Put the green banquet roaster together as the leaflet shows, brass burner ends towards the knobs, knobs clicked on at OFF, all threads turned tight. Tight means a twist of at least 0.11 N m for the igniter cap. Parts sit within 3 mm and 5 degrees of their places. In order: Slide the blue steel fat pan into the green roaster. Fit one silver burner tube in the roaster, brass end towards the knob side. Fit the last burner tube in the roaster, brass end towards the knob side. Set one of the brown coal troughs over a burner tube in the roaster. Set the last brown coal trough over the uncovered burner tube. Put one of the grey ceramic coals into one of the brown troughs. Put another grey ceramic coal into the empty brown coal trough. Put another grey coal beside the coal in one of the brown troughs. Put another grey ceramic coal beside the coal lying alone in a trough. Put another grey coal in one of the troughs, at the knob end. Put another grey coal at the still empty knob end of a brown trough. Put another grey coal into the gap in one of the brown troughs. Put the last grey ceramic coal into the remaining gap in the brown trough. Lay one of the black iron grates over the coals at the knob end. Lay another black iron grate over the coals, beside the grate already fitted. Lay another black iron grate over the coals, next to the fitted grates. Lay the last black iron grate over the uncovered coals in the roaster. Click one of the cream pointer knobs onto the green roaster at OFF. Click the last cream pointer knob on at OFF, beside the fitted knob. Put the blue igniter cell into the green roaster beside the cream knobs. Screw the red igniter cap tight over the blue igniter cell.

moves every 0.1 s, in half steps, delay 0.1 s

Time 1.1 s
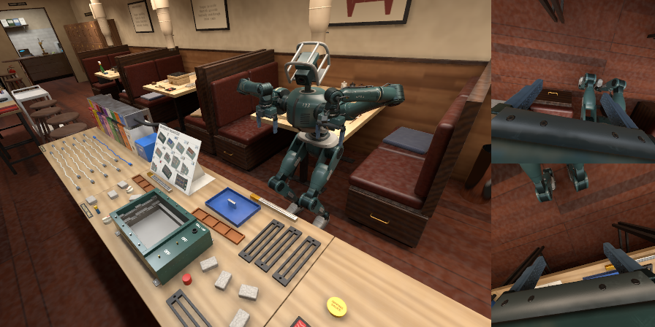C532 R516639557500600500564500423110e490597626 L585639509499600500435500576110e658596525

hold
R500496500 L500496500
R500488500e500488500 L500488500e500488500
R500476500e500474500 L500476500e500474500
R500464500e500464500 L500464500e500464500
R500456500e502460499 L500456500e500458500
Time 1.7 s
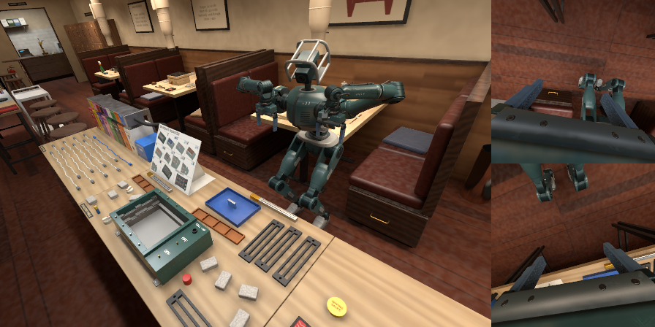C532 R516635557500600500564500423110e490595626 L585636509500600500435500576110e658593525

R500450500e502456499 L500450500e498454501
R500450500e502454499 L500450500e498454501
R500456500e500456500 L500456500e500456500
R500456500e500456500 L500456500e500456500
R500456500e500456500 L500456500e500456500
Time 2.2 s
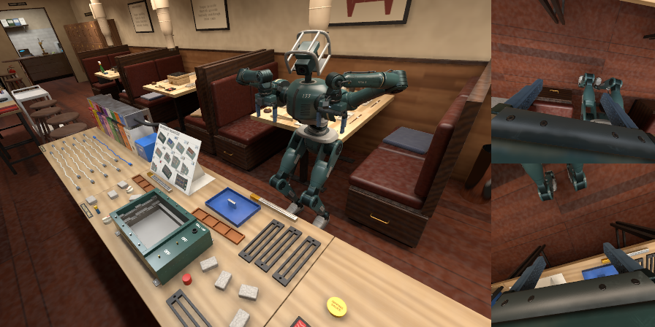C532 R516622557500600500564500423110e490583626 L585623509500600500435500576110e658581525

R500456500e500456500 L500458500e500456500
R500458500e500456500 L500458500e500458500
R500460500e500458500 L500458500e500458500
R500460500e500458500 L500460500e500458500
R500458500e500458500 L500458500e500458500
